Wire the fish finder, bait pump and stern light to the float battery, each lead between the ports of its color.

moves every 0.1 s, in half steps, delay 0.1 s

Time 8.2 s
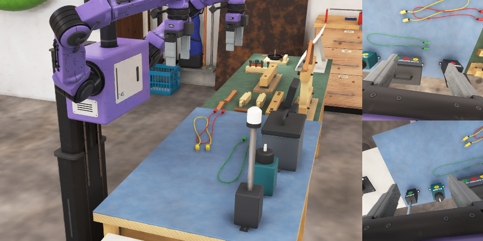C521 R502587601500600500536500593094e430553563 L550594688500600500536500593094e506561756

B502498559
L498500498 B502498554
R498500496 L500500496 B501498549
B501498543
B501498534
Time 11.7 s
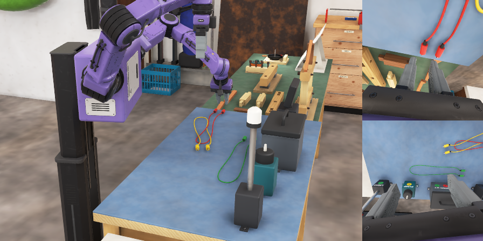C521 R517587624500600500511500599094e458553568 L550677766513590542405500530027e485590791

hold
L502526498500498500505
L502552496
L502568498
L502564498
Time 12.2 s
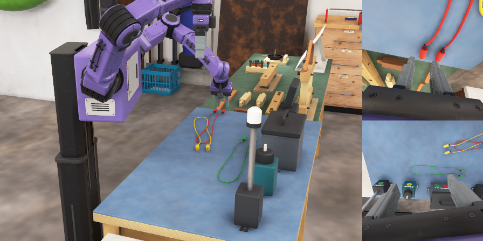C521 R517587624500600500511500599094e458553568 L550683766513590542404500529032e488591789

L500546500500500500500e521514488
L500528500e510510495
Le504506498
hold
hold
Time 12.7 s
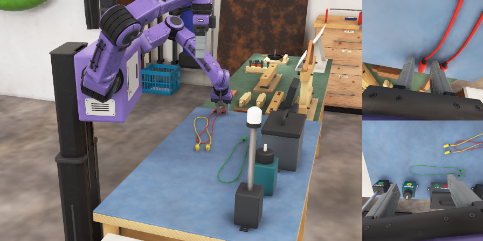C521 R517587624500600500511500599094e458553568 L550689766513590542404500529032e491592788

L500502498500500500468
hold
hold
L500502500
hold
